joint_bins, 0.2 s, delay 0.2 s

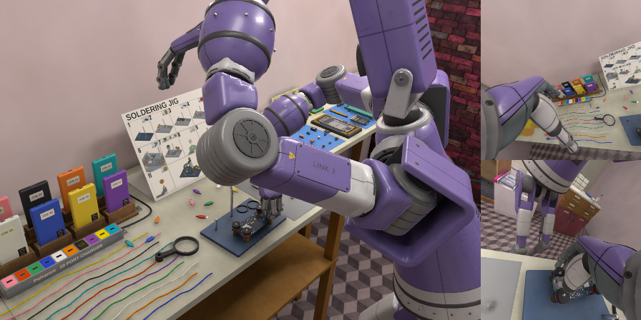R joints 100 53 -108 100 119 -62 -96, 362 -170 53, 0 0 -100, -62 78 0, 16, tips 14 32 123, 24 63 124, 6 63 124, -10 40 61. L joints 138 34 -63 98 -97 111 -120, 465 110 541, 0 0 -100, -100 0 0, 96, tips 15 12 123, 21 -106 124, 4 -106 125, -13 -107 122. Torso joints 464. Base. Camera 111 870 877, 27 -81 -52, -94 -34 3

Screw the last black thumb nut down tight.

126 139 129 138 123 148 155 3 128 128 128 128 128 128 128 128 128 128 128 127 128 128 128 128 128 128 128 255 128 128 128 128 128 128 128 128 128 128 128 128 128 128 128 128
